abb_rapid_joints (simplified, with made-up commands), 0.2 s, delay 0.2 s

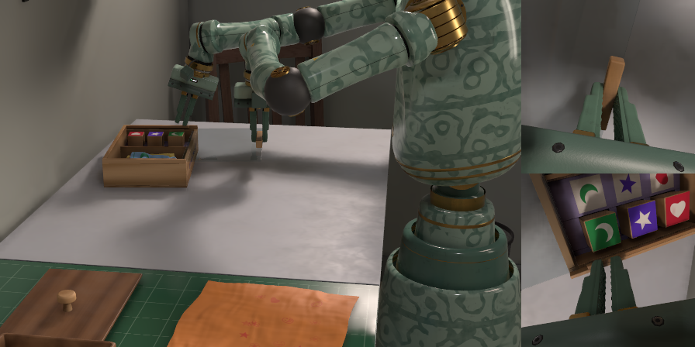R joints 81 3 -71 54 81 -93 -22, 663 -25 81, 31 5 -95, 94 13 32, 8. L joints 75 25 -75 104 111 -122 35, 456 77 77, 0 0 -100, -99 -13 0, 13. Torso joints 272. Base. Camera 139 1941 650, 16 -93 -33, -99 -16 0
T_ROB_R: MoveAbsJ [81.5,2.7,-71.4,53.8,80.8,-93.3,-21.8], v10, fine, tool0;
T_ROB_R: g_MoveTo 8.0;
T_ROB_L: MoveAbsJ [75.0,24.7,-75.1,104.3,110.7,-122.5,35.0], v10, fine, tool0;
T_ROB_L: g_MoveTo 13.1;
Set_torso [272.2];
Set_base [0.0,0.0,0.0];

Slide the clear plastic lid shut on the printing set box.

T_ROB_R: MoveAbsJ [81.2,2.4,-71.5,53.0,80.5,-92.7,-22.3], v20, fine, tool0;
T_ROB_R: g_MoveTo 9.2;
T_ROB_L: MoveAbsJ [73.3,24.9,-72.3,101.8,109.8,-122.8,31.4], v60, fine, tool0;
T_ROB_L: g_MoveTo 0.0;
Set_base [0.1,-0.1,0.0];
